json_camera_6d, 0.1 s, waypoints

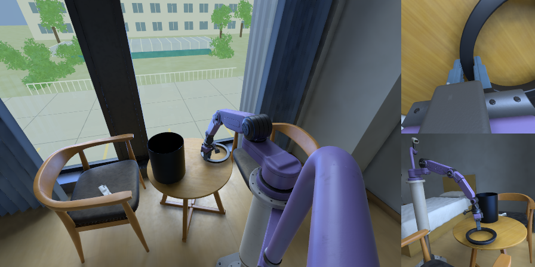R 45 171 1269, -7 79 61, 68 -41 61, 23. Camera 1445, 0 -83 -56
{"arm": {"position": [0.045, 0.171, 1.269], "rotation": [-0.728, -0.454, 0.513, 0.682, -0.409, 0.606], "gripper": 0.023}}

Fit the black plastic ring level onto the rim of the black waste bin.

{"arm": {"position": [0.045, 0.141, 1.250], "rotation": [-0.728, -0.454, 0.514, 0.682, -0.411, 0.605], "gripper": 0.013}}
